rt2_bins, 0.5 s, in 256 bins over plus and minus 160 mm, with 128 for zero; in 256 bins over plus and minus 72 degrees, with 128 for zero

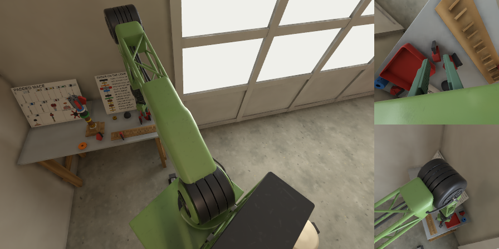R 812 -229 69, -1 0 -100, -52 86 0, 31. Base. Camera -7 143 1066, 43 -42 -80, -70 -71 0

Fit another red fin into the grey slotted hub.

0 128 128 107 127 128 128 204 128 128 128
